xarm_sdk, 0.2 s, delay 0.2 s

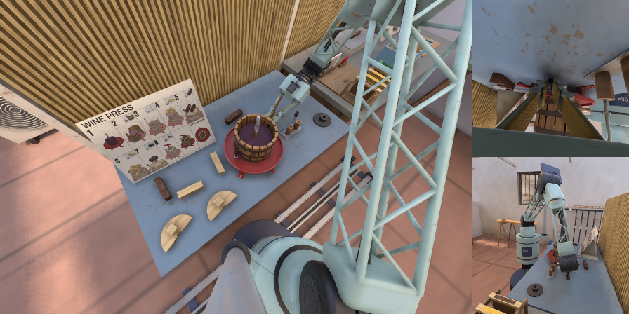R 562 366 790, -78 24 -58, -29 -96 0, 14. Base. Head 31 64. Camera 33 242 1445, 38 23 -90, 51 -86 0
arm.set_servo_cartesian([561.6, 366.5, 789.8, 180.0, 54.4, -16.9])
arm.set_gripper_position(68)
base.move(0.0, 0.0, 0.0)
head.move(30.9, 63.8)

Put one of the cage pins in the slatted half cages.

arm.set_servo_cartesian([558.5, 360.2, 790.7, 179.8, 54.8, -24.7])
arm.set_gripper_position(32)
base.move(-0.2, 0.0, 0.0)
